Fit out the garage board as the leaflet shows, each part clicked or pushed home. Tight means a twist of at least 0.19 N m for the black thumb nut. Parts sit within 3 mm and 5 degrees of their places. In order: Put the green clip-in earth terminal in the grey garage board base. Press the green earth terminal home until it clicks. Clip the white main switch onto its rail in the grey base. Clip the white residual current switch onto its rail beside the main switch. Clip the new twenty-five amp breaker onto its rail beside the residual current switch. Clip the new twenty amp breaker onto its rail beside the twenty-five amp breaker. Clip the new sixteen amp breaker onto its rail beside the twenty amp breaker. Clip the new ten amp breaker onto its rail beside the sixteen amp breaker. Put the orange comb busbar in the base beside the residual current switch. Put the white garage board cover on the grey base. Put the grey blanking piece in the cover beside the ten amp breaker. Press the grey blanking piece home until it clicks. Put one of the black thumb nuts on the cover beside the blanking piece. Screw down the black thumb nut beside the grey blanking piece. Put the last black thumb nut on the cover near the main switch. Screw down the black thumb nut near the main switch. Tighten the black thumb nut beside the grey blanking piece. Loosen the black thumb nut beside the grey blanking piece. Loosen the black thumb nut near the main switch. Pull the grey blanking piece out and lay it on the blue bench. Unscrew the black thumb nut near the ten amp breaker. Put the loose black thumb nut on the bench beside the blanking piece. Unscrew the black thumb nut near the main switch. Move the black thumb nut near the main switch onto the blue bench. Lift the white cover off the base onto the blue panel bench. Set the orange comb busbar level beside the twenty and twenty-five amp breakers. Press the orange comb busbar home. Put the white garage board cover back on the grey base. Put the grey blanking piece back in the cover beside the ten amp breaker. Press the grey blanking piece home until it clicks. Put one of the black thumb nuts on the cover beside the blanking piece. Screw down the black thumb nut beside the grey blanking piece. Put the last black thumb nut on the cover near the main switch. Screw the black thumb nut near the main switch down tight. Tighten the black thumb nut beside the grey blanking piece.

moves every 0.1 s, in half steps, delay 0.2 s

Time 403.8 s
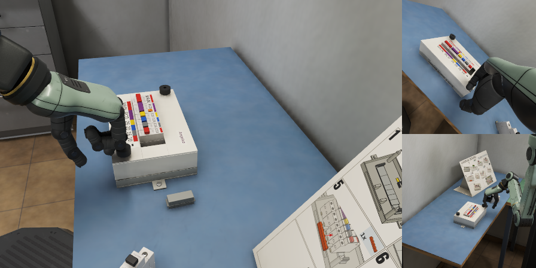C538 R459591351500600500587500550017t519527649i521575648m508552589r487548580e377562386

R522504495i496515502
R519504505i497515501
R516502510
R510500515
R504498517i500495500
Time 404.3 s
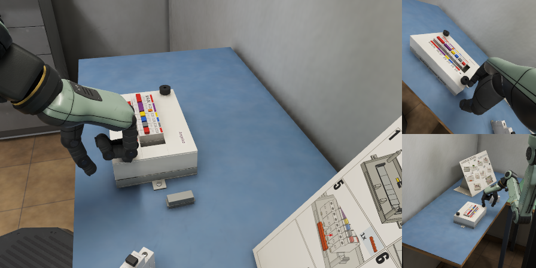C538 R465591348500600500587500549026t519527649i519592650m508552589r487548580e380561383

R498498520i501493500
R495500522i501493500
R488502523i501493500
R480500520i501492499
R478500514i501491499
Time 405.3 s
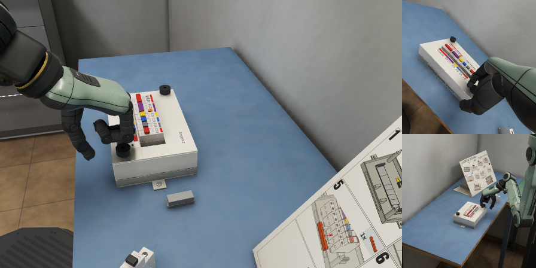C538 R460591357500600500587500550021t519527649i521583650m508552589r487548580e374562389

R502502475i498503500
R510500471i498506500
R517500473i497509501
R522502476i497512502
R524504485i497515503
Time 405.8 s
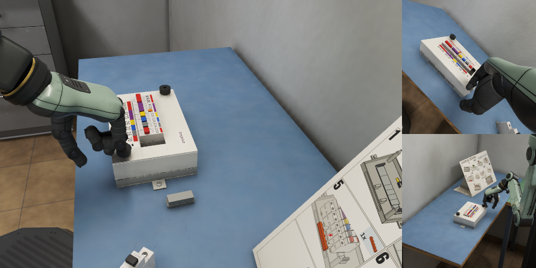C538 R459591351500600500587500550017t519527649i521574648m508552589r487548580e377562386

R522504495i496516502
R518504506i497514502
R513502510i498508500
R510500512i498502500
R506498516i500496500
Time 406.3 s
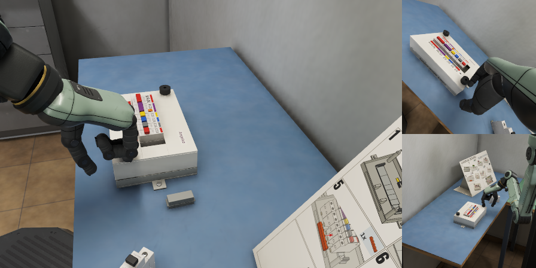C538 R465591349500600500587500549026t519527649i519592651m508552589r487548580e380561383

R500500521i501493500
R498500523i501493499
R508498522i501494499
R520498520i501493499
R517500511
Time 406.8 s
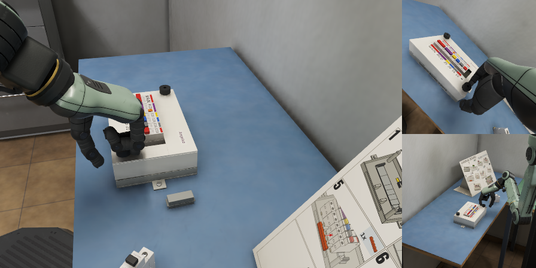C538 R466591354500600500587500549025t519527649i519590650m508552589r487548580e379561385

R507500502i500499500
Ri500501500
hold
Rt500503499i500499500
Rt500506499i500496500
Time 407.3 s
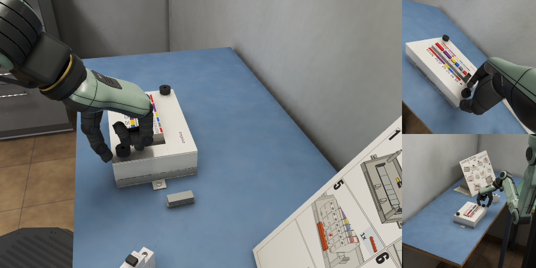C538 R469591356500600500587500549023t519527649i520585650m508552589r487548580e380561385

hold
Rt500504500i500496500
Ri500496500
Rt500502500i500496500
Rt500503500i500496500
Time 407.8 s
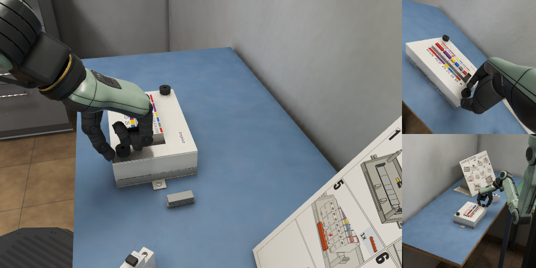C538 R469591356500600500587500549015t519533648i520581650m508552589r487548580e380561385

Rt500503500i501496500
Rt500503500i501496500
Rt500501499i500498499
R500500500500498500500t501505498i501494498m500500498r500501498
R500498500500490500500t501510497i501490497m500500496r500500496
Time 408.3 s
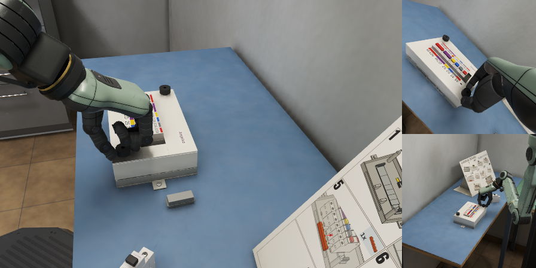C538 R469591356500600500587500549010t519535649i521577650m508552589r487548580e380561385

R500494500500482500500
R500492500500474500500m500500496r500500497
R500494500501472502500t501510498m500500496r500500497
R500496500503482500500i501491498m500500496r500500497
Rt501511498i501490498m500500496r500501497
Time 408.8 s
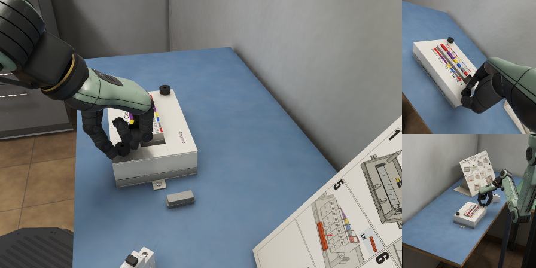C538 R469590356500600500578500562009t519536648i521576649m508552584r487549575e384560381

R500498500i502489497m500500496r500501497
Rt501511497i502488496m500500496r500501497
Rr500501497
R500496500i502489497m500501498
R500490500
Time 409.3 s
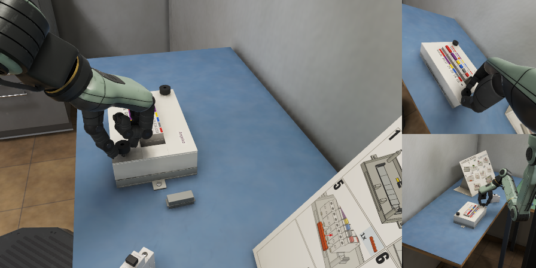C538 R469589356500600501575499566009t519536648i521575650m508552578r487550570e385560381

R500484500t502512497m500501499r500502499
R502484496498502501500
R507490474498518501500
R512502448500536500500
R516528435500544500500
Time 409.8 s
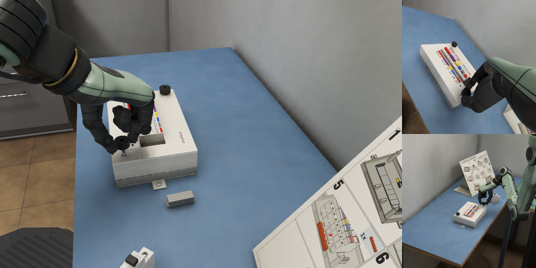C538 R469586355500600500576500565009t520536648i521576650m508554576r487552568e386560380

R514556436497544500500
R510572453497532500500
R505576472499520498500
R503564487499510498500
R500550497497504500500
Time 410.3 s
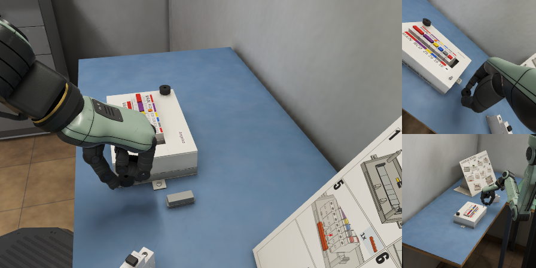C538 R473598340499600501594500535009t520536648i521576650m508554576r487552568e384560380

R500528500
hold
hold
Rt502509498i501491498
R500500500t500503499i500497499
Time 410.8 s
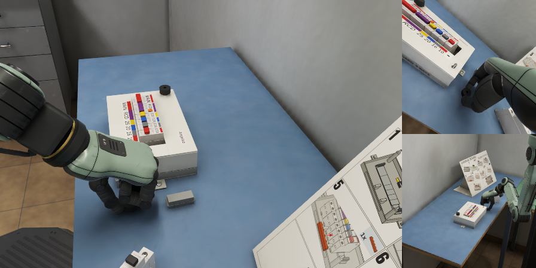C538 R473607339500600500595500532009t520536648i522576650m508554576r487552568e382561381

Rt500499500i500501500
hold
R500500500i500501500
Rt500499500i500501500
R500498500t500497500i500503500
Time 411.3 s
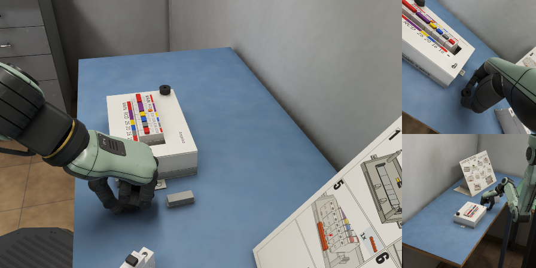C538 R473607339500600500595500532012t520534648i521577650m508554576r487552568e382561381

R500492500t500493500i499508500m500499504r500498503
R500476500t500493500m500499508r500497507
R500460503i499505500m500498509r500497508
R503444519500504500500m499500507r500499507
R505432540500510500500i499500500m499500505r500500505
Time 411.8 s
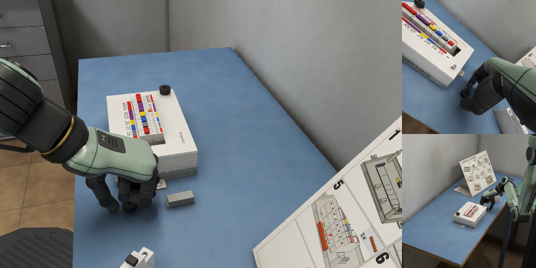C538 R473603339500600499595500532022t520528648i521585650m508552582r487549573e383561381

R509430570500514500500m500500503r500500503
R512436595503520500500m500501502
R513454606503522500500m500501502
R515472608500522500500
R515486602500522500500
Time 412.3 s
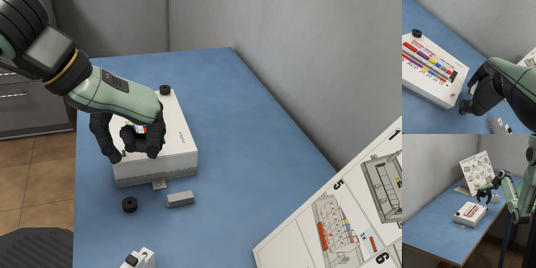C538 R475586356500600500598500519023t519526648i520586650m508552589r487549579e378562388

R513494599502520499500
R513498596502520499500
R513498593502520499500
R512500592502518499500
R512500592502518499500
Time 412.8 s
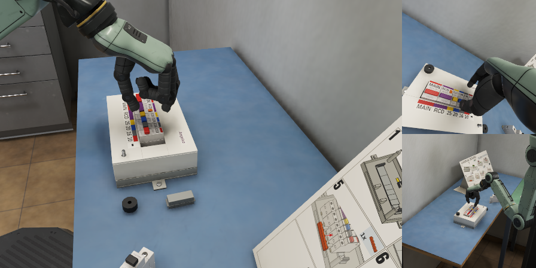C538 R479583384500600499600500498024t520526648i520586650m508552590r487549579e372562393

R511498590503518500500
R510502578503516500500
R508512556502512499500
R506516532502506499500
R502510512
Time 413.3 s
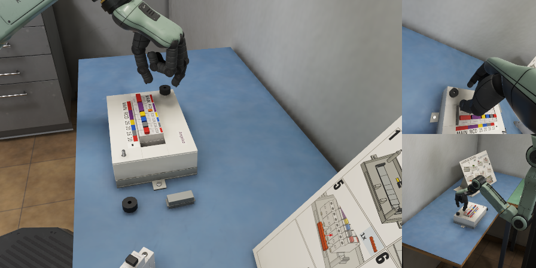C538 R482583407500600500598500482024t520526648i520586650m508552590r487549579e375562394

hold
hold
R494514500
R490526501
R491528502500502500500
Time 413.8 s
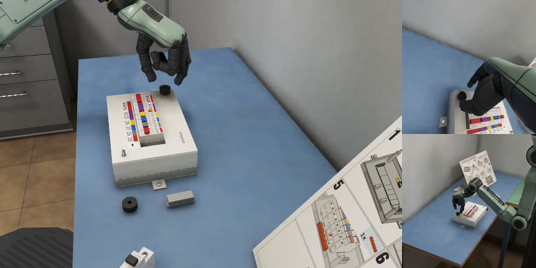C538 R482585410500600500598500480024t520526648i520586650m508552590r487549579e374562394

R496524501
R497516500
R497508500
R493502501
R487500506
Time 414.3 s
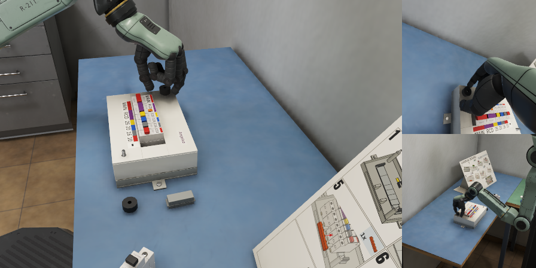C538 R480591410500600500598500479024t520526648i520586650m508552590r487549579e371562393

R486500514
R490500522
R489500525
R487500522i501493499
R483500514i501491499
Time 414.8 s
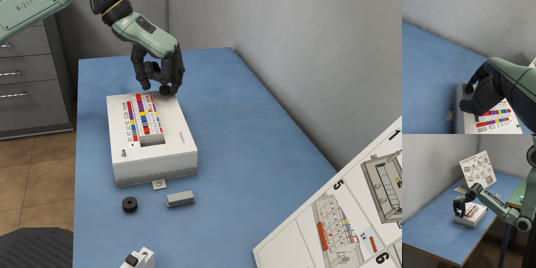C538 R478591413501600500598499479026t520526648i519591650m508553590r487549579e369562393

R481500505i501490499
R479502494
R478502487i500491499
R481500477i499493499
R486500470i498497499
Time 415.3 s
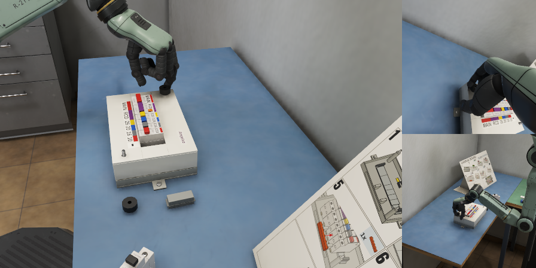C538 R474591416501600500598499480023t520526648i521585650m508553590r487549579e365562392

R493502467i497503500
R501504467i497508501
R508504472i497511502
R512504480i496513502
R517502489i496515502
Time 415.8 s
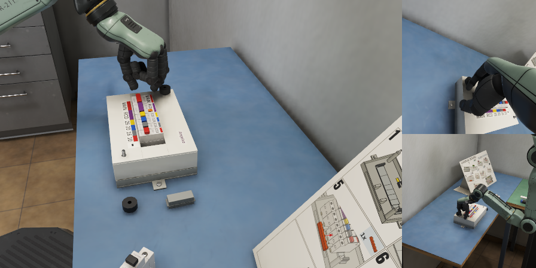C538 R472591409501600500598500480018t520526648i521574648m508553590r487549579e362562391

R520502496i496515502
R521502503i497511501
R519500510
R514500517i498501500
R510500521i499499500
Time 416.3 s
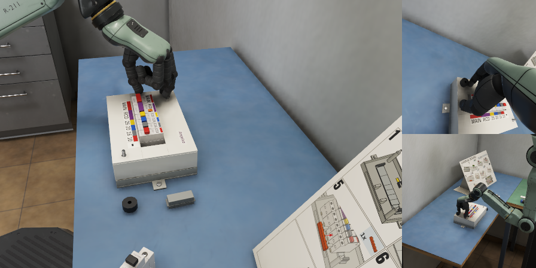C538 R476591407500600500598500479027t520526648i519592651m508553590r487549579e366562392

R506500523i499497499
R501500526i499495499
R494500524i499493499
R490500519i500492499
R485500510i500491499
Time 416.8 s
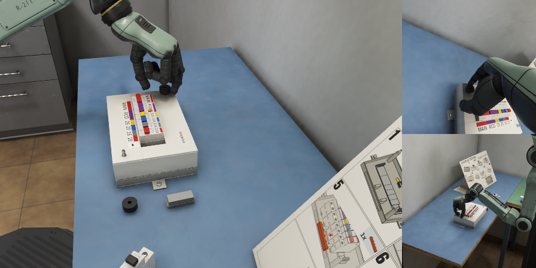C538 R478591413500600500598500479027t520526648i519593650m508553590r487549579e369562393

R481500505i500490499
R479500497i500489499
R478500487i500488499
R479500475i500490499
R485500466
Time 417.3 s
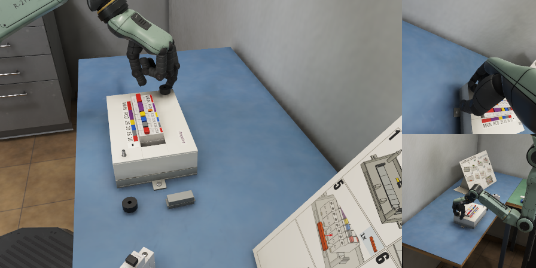C538 R475591416500600500598500480024t520526648i520587650m508553590r487549579e366562392

R492502462i498502500
R500504466i497507501
R507504474i497511501
R512504480i496513502
R518502487i496515502
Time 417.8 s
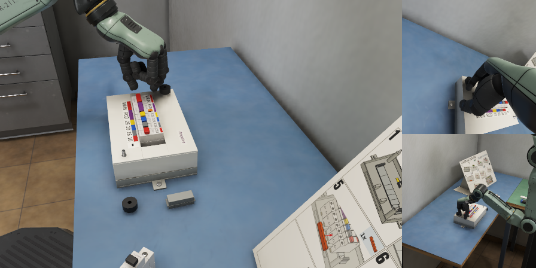C538 R472591409500600500598500480018t520526648i521574648m508553590r487549579e362562391

R522502495i496515502
R521502503i496512501
R519500510
R514500517i498503500
R510500521i498499499
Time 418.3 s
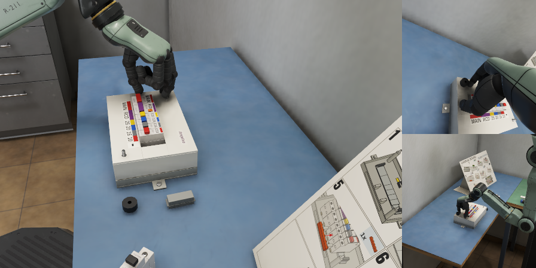C538 R476591407500600500598500479026t520526648i519591651m508553590r487549579e366562392

R505500525i498497499
R501500526i499495499
R495500522i499494499
R490500519i499492499
R485500510i499491499
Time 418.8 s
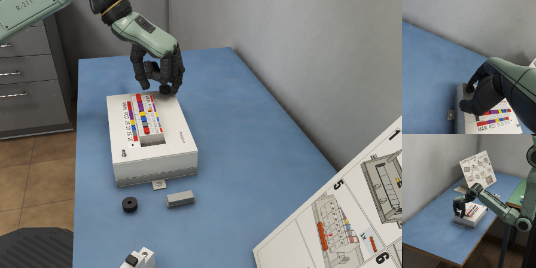C538 R478591414500600500598500479027t520526648i519593650m508553590r487549579e369562393

R483500504i500490499
R481500495i500489499
R478500487i500489499
R479500475i499491499
R482500466
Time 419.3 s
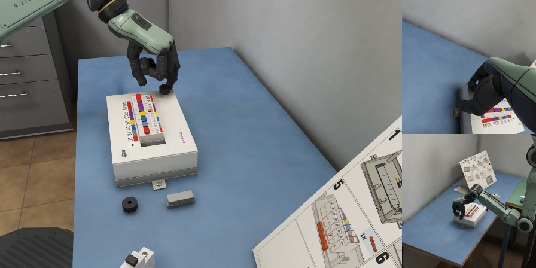C538 R475591416500600500598500480025t520526648i520587650m508553590r487549579e366562392

R489500462
R500504463i497507501
R508504472i496510502
R513504481i496513502
R518502487i496514502
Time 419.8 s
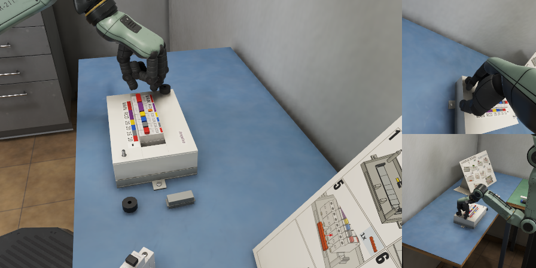C538 R472591409500600500598500480018t520526648i521574648m508553590r487549579e362562391

R522502495i496515502
R521502503i496512501
R519500510
R514500517i497503499
R511500519i498499499
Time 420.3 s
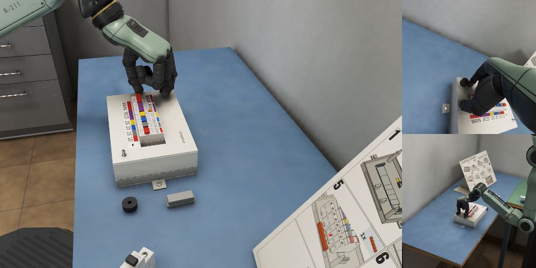C538 R476591407500600500598500479026t520526648i519591651m508553590r487549579e366562392

R521500509i498497499
R530500498i499495499
R522500495i500495500
R509498498i500495500
hold
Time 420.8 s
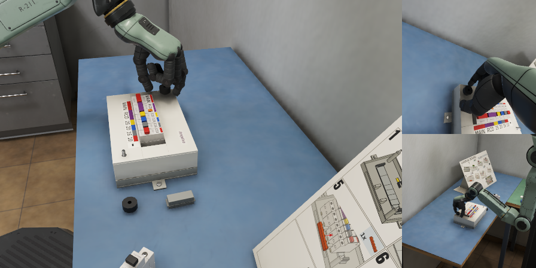C538 R482591410500600500598500479026t520526648i519590650m508553590r487549579e372562394

Ri500498500
hold
hold
R500500500500498500500t500502500i501496500
Rt500504500i501494500
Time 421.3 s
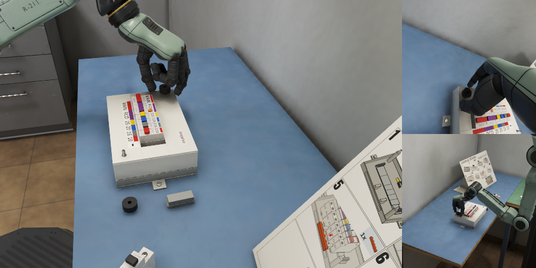C538 R482591410500600500598500479024t520526648i519586650m508553590r487549579e372562394

Ri501494500
Rt500504500i500494500
Rt500503500i500494500
Rt500503500i501494500
Rt500503500i501494500
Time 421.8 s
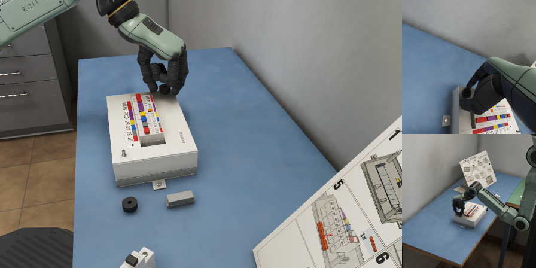C538 R482591410500600500598500480016t520531648i521579650m508553590r487549579e372562394

Rt500504500i500499499
Rt500504500
R500498500498498501500t499500500i500496499
R500496500500490500500t500504499i501491499m500500498r500500499
R500494500500482500500t500508498i502486497m500499496r500500496
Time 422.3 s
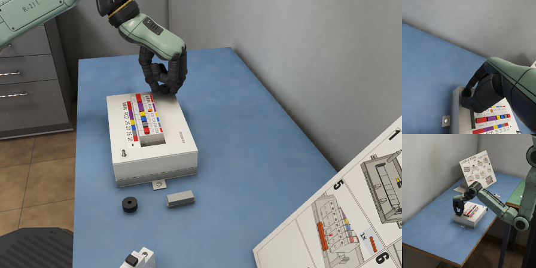C538 R482591410500600500598500480011t520535649i521576650m508553590r487549579e372562394

R499492498500474500500t501512497i503485496
R498490501500472500500m500500496r500500496
R498492501500482500500t500512497i502485496m500500496r500500497
Ri502484495m500500496r500500497
Rm500500496r500501497
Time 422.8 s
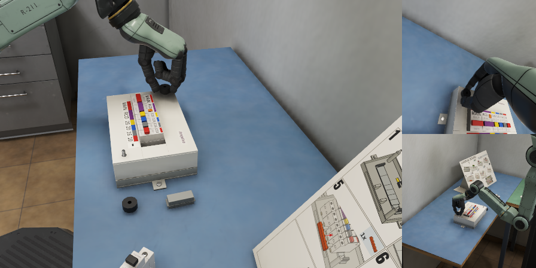C538 R482590410500600499600500500009t520535648i522574651m508552585r487549574e372562393

R497492500t501512497m500500496r500501497
Rt501509498i502488497m500500498r500500498
R497496500t500503499i500496499m500500501r500499501
R497498500t500499500i499500500m500500503r500499502
R498500501i500500499
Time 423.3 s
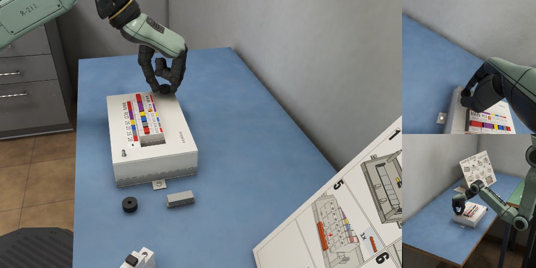C538 R482590410500600500600500501009t520535649i522574651m508552580r487549570e372562393

R498504501500502500500t500499500i500500499m500500501
R494504500500514500500t500498500
R490504501500526500500t500497500i500502500
R484502503500520500500t500494500i499507500m500500502r500500502
R480502504t500491500i499510499m500499504r500500505
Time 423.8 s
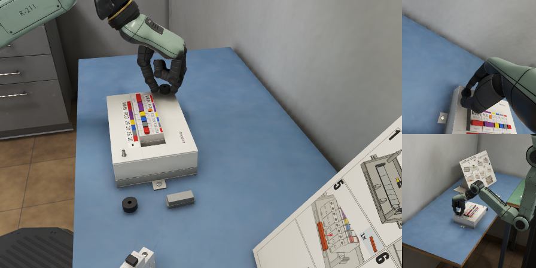C538 R481591410500600500600500493013t520533649i521578651m508552582r487549572e371562393

R481502511t500494500i499507498m500499504r500500506
R485502520t500498500i499503498m500500503
R490502522t500501500i499498499m500501503
R488500520i500494499m500501503r500500501
R485500513t500501500i501492500r500500501
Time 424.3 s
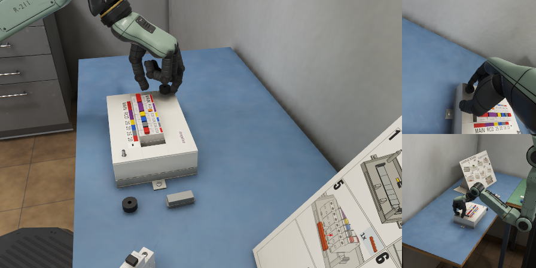C538 R478591413500600500599500487028t520525649i519594649m508552587r487548578e368562393

R481500505i501490500
R481500495i501489500
R481500487i500488499
R485500476i499489499
R487500466
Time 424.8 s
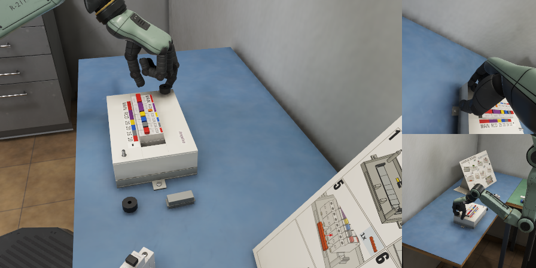C538 R474591416500600500599500488025t520526649i521589650m508552589r487549579e364562392

R495500463i497500500
R503504466i497507501
R511504475i497510501
R516502484i497511501
R519502492i497512501
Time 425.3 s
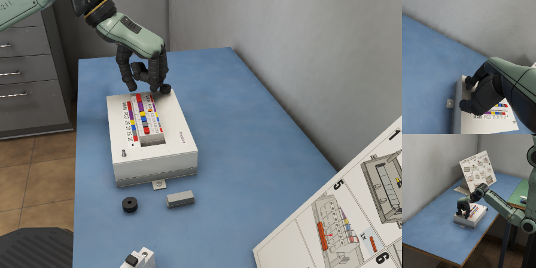C538 R471591408500600500599500488018t520526649i521575648m508552589r487549579e361562391

R519502497i497509501
R518500506
R517498511
R513500518i498500500
R508500522i499498500
